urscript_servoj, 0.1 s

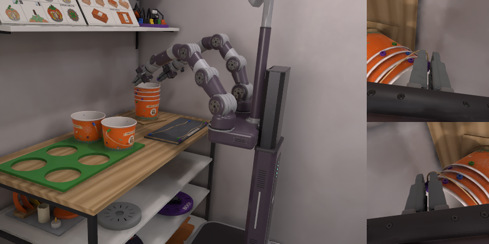R joints 12 21 12 90 28 10 -113, 639 -290 255, 74 -7 -67, -64 20 -74, 10. L joints -24 45 -6 74 -19 20 -59, 683 -62 256, 72 -20 -66, 67 -5 74, 10. Torso joints 681. Base. Camera -365 1659 628, 37 -88 -29, -91 -40 6
servoj([0.2016, 0.3694, 0.2158, 1.5678, 0.4832, 0.1668, -1.9802]) # right
rq_move(228) # right
servoj([-0.4200, 0.7908, -0.1114, 1.2861, -0.3303, 0.3499, -1.0284]) # left
rq_move(228) # left
set_torso([0.681])
set_base([0.000, 0.000, 0.0000])

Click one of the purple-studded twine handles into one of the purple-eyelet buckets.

servoj([0.1996, 0.3678, 0.2363, 1.5662, 0.5059, 0.1496, -1.9994]) # right
rq_move(255) # right
servoj([-0.4198, 0.7912, -0.1116, 1.2856, -0.3287, 0.3503, -1.0296]) # left
rq_move(255) # left
